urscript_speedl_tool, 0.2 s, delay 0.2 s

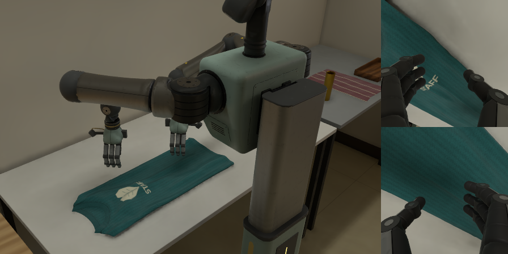R -28 954 1454, 1 100 -1, -9 -1 -100, 65, tips 0 -42 145, 23 41 147, 0 41 147, -23 41 147. L -281 949 1355, 2 100 -1, 10 1 100, 65, tips 0 42 145, 23 -41 147, 0 -40 147, -23 -41 147. Base. Camera 1064, 1 51 86, 100 -2 0

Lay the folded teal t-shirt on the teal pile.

speedl(in_tool([0.028, 0.178, 0.036, 0.02, -0.01, 0.56]), a=5) # right
rq_move(123) # right
set_thumb([0.000, 0.000, 0.000]) # right
set_index([0.000, 0.000, 0.000]) # right
set_middle([0.000, 0.000, 0.000]) # right
set_ring([0.000, 0.000, 0.000]) # right
speedl(in_tool([-0.108, 0.091, 0.034, -0.03, 0.02, 0.58]), a=5) # left
rq_move(122) # left
set_thumb([0.000, 0.000, 0.000]) # left
set_index([0.000, 0.000, 0.000]) # left
set_middle([0.000, 0.000, 0.000]) # left
set_ring([0.000, 0.000, 0.000]) # left
set_base([0.000, 0.000, 0.00])
